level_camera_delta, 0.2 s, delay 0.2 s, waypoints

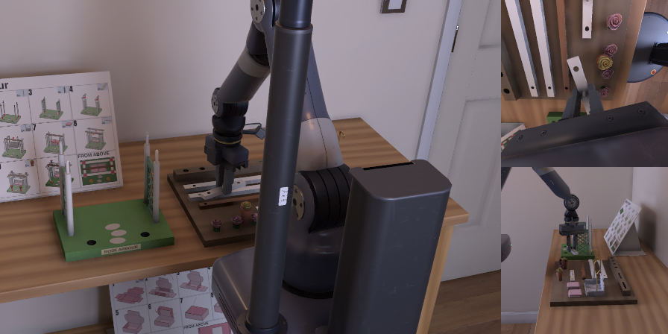R 5 916 1534, -1 100 0, 63 0 -77, 17. Base. Camera 1021, 4 49 87, 100 -8 0

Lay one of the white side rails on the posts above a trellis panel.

R463445498500464500495 B500500500
